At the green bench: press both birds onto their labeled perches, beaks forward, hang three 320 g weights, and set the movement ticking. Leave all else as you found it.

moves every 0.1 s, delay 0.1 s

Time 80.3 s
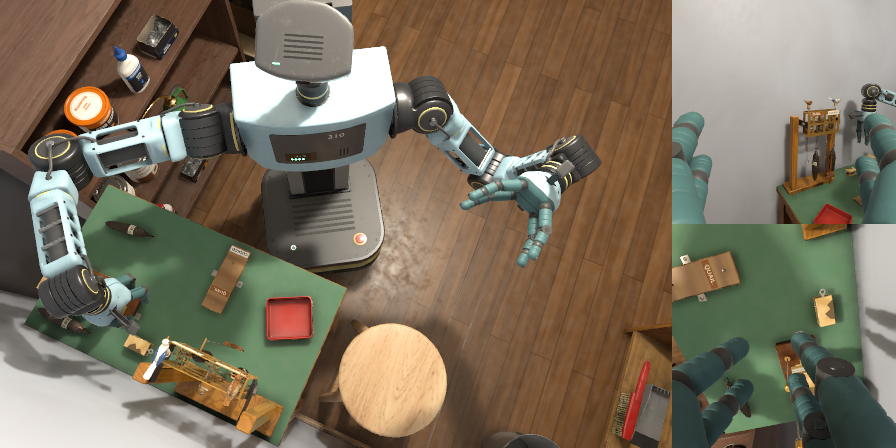C574 R389751278500600500440500420030t518467631i519513640m481511640r481467631e361722344 L563698307427482434433500574112t519566631i519434631m481434631r481566631e588779365

hold
Rt500493500r500493500
hold
hold
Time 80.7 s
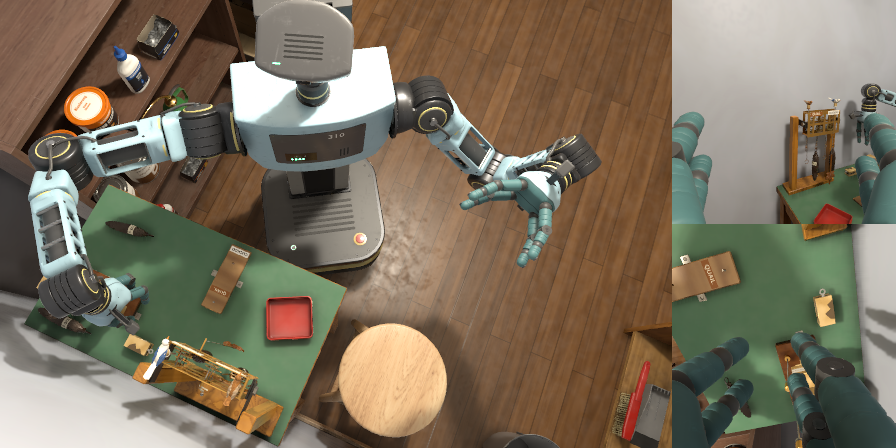C574 R389751278500600500440500420033t518464631i519513640m481511640r481465631e361722344 L562698307427482434433500575112t519566631i519434631m481434631r481566631e588779365

hold
hold
Rr500499500
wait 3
R479503495496497501500 L494500484500508500500
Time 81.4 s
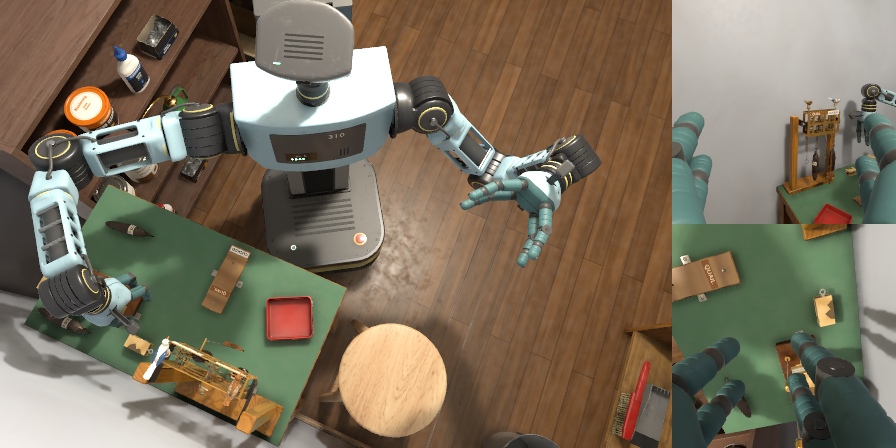C574 R389751278500600500440500420037t518460631i519513640m481511640r481461631e361722344 L562698307427482434433500574112t519566631i519434631m481434631r481566631e588779365

R457505489492495501500 L488500466500516500500
R440507487490493502500 L482500452499521500500
R435506488490493503500 L479500448499521500500
R434503493492492505500 L477499449499521500500
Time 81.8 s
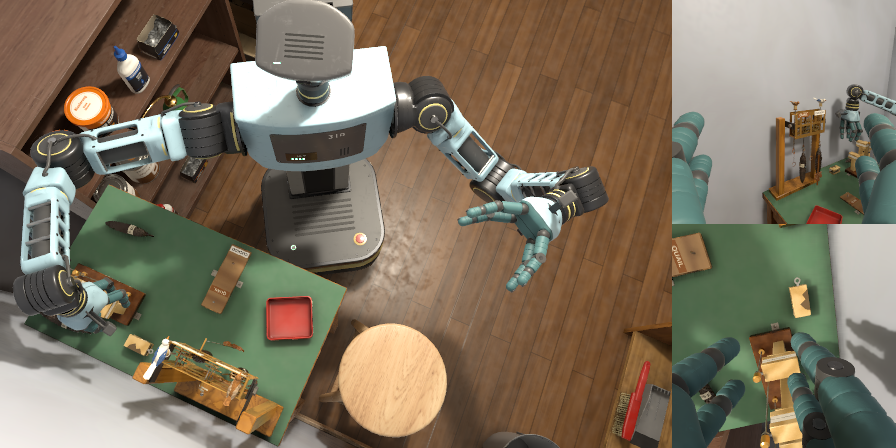C574 R372753273499600490446491416037t518460631i519513640m481511640r481460631e359727348 L557698293414482452451500587112t519566631i519434631m481434631r481566631e588774354

R433501497493493506500 L477499450500520500500
R433502501493493506500 L476498451500520500500
R433505502494493506500 L476499454501518500500
R434510502495492507500 L482499468501512500500
